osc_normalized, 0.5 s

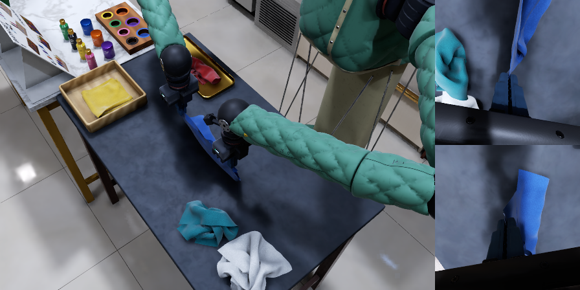R 660 -60 135, 0 0 -100, -99 -12 0, 2. L 628 190 136, 0 0 -100, -99 -12 0, 2. Base. Camera 992 712 1104, -30 -50 -81, -86 51 0

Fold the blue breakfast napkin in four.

[0.070, -0.048, 0.619, 0.000, 0.000, 0.000, 0.95, 0.072, -0.044, 0.618, 0.000, 0.000, 0.000, 0.94, 0.000, 0.000, 0.000]
